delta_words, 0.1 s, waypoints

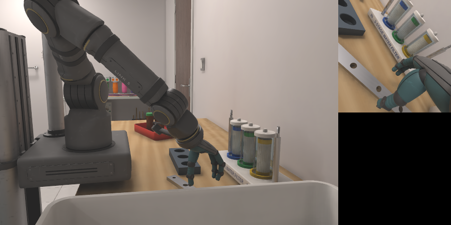R 86 269 645, 0 100 1, 86 0 51, 65, tips 12 1 104, 20 78 105, 6 77 106. Base. Camera 328, 0 16 99, 100 0 0

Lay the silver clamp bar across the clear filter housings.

R down 6 ccw 1 close 5t500504500i500497500m500498500 B500500500
